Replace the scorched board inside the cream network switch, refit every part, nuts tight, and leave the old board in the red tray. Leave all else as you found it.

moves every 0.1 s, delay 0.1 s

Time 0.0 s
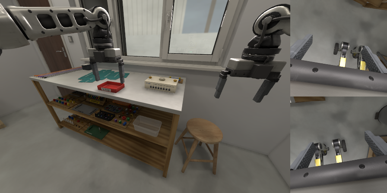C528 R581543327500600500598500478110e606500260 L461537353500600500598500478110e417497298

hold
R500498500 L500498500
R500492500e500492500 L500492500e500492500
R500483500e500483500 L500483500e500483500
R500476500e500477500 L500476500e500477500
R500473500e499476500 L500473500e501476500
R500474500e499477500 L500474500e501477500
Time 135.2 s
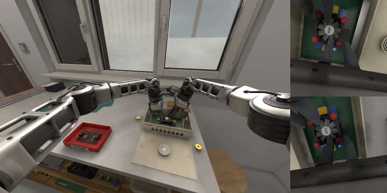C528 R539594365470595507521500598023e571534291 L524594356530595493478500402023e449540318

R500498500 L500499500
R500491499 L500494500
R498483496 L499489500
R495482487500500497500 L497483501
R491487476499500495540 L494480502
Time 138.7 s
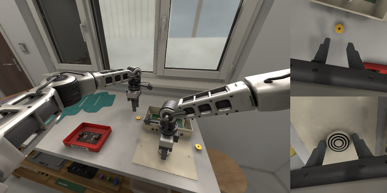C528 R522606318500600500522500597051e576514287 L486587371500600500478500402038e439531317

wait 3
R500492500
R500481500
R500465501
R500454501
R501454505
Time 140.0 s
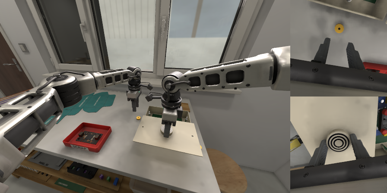C528 R525582330500600499522501597051e576508284 L486587371500600500478500402038e439531317

R513500551
R513499550
R511499543
R508500536
R505504525501499500500
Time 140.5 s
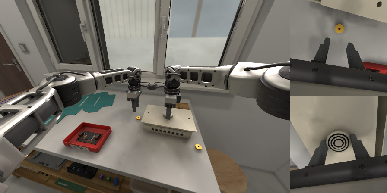C528 R531582355500600499522501597051e561522291 L486587371500600500478500402038e439531317

R503508515
R502507507
hold
hold
hold
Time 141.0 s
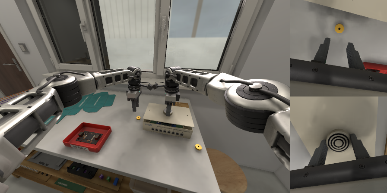C528 R532585360500600500522500598051e555527292 L486587371500600500478500402038e439531317

R500499500
R500500500
R500504500
R499507500500501499500
R499507500
R500505500500500500500
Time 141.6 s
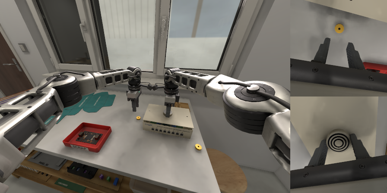C528 R532588360501600500522500597051e554529292 L486587371500600500478500402038e439531317

R501502500
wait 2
R500499500
hold
R500502500
R500505500
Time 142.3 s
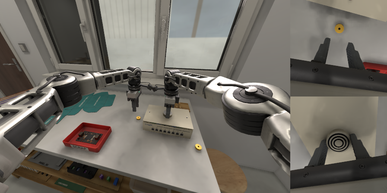C528 R532589361500600500522500598051e555529292 L486587371500600500478500402038e439531317

R500505500
hold
hold
R499501499500500500511
L501500500
R500501500
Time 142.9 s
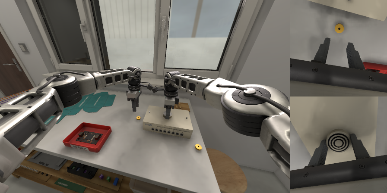C528 R532590360500600500522500598062e555530292 L486587371500600500478500402038e439532317

hold
R500498500
R500490500 L501500500
R501484498500496500500 L503500499
R505484493500484500500 L504500499
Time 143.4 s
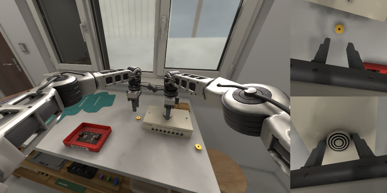C528 R532588361500600500522500598062e555528292 L486587371500600500478500402038e439532317

R509489489500471500476 L505501499
R513494484500458500500 L505502499
R515498480500449500500 L505503499
R517500478500446500500e536485490 L503504499
R516500478499446501500e533490489 L502505499
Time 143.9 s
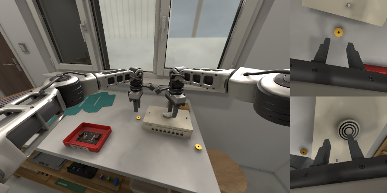C528 R538584353500600500455500589038e573519289 L489588371500600500478500402038e441532317

R516500478499446500500 L501506499
R516500479500445500500 L501506500
R516500479500445500500 L500507500
R516500479500446500500 L500507500
R516500478499446500500 L500508500
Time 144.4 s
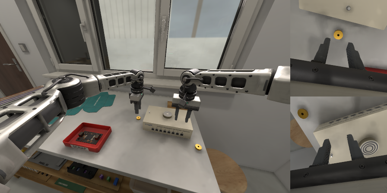C528 R547584342500600500401500510038e590518282 L489591370500600500478500402038e441534317

R516500478499445500500 L500509500
R516500479500445500500e524500484 L500509500
R516500479500446500500 L500509500
R516500479500446500500 L500508500
R516502480499446500500 L500507500
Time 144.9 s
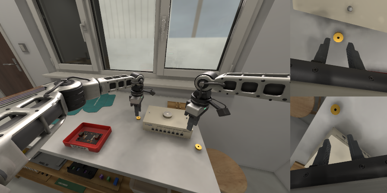C528 R556584330500600501437500422038e603519274 L489596370500600500478500402038e441536317

R514505482499446500500 L500505500
R511511485500453500500 L500505500
R508524489500473500500e509510494 L500504500
R505533493500491500500e504511499 L500503500
R502532497 L500502500
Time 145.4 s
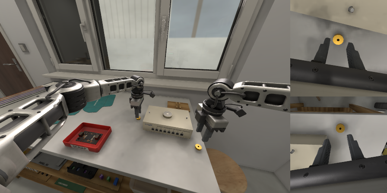C528 R562591322500600500506500400038e609524269 L489599370500600500478500402038e441537317

R501523499500500500500 L499502500
R500511500
hold
hold
R499506500500507500500 L501506500
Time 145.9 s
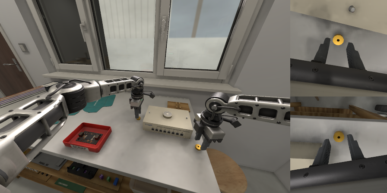C528 R562599322500600500506500400038e610527270 L489599370500600500478500402038e441537317

R499513500499513500500 L501513501
R499517500499510500500 L500517501
R500516500500504500500 L500516501
R500511500 L501511499
R500505500 L501505500
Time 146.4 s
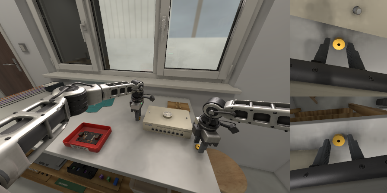C528 R562606322500600499494499400038e609530271 L489606371500600499478499402038e442541317

L500501500
R500501500
R500500500500500500479 L500500500500500500479
hold
hold
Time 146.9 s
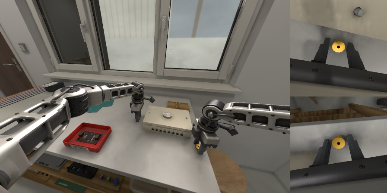C528 R562607322500600500494500400025e609531271 L489607371500600500478500402026e442541317

hold
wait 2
R500490500500492500500 L500494500500499500500
R500478500500483500500 L500486500500497500500
R500462500500473500500 L500473500501493500500
R500453501500464500500 L500463500500491500500
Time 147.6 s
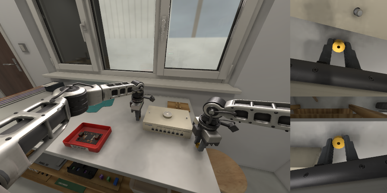C528 R562601322500600500510500401024e609527270 L489603371500600500481500402025e441538317

R499456509500459500500 L501460500500490500500
R498466520500458500500e488488509 L503463499500490500500
R496481535500459500500e478494519 L512472497500490500500
R495493547500459499500 L522480494499489500500
R494500553500458499500 L531490492499489501500
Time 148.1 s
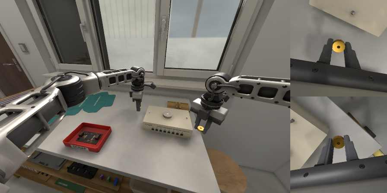C528 R561583333500600500574500433024e601522277 L493585370500600500500500400025e445530317

R494501554501458500500 L534497491500491500500
R495501543501466500500 L528500493500493500500
R496501530501477500500 L518500495500495500500
R499501516501488500500 L509500497
hold
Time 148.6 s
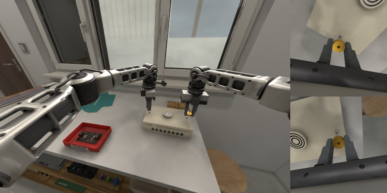C528 R557583354500600500599500485024e583527287 L506583366500600500514500401025e454530317

hold
hold
R500505500500500499500 L499506501
R500511499 L499512501
R500514499 L499514501
